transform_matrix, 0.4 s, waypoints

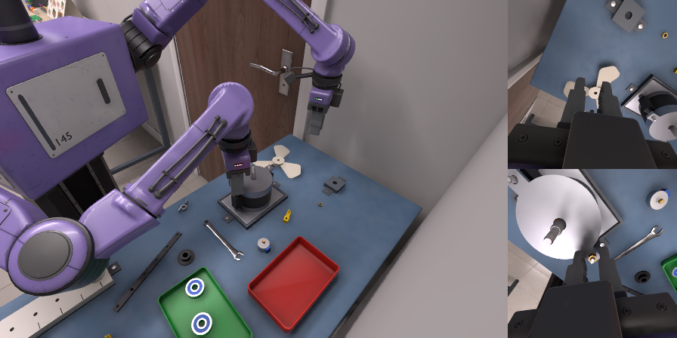R 441 78 102, 0 0 -100, 61 -79 0, 20. L 561 330 147, 0 0 -100, 0 -100 0, 21. Base. Camera 646 -289 544, -29 67 -68, 91 41 1
right matrix: 0.789 0.614 0.001 0.441 0.614 -0.789 0.004 0.078 0.003 -0.003 -1.000 0.102; gripper: 0.020
left matrix: 1.000 0.004 0.002 0.561 0.004 -1.000 0.002 0.330 0.002 -0.002 -1.000 0.147; gripper: 0.021
base: 0.000 0.000 0.000

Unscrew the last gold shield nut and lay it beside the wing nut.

right matrix: 0.753 0.658 0.000 0.441 0.658 -0.753 0.003 0.078 0.003 -0.002 -1.000 0.102; gripper: 0.000
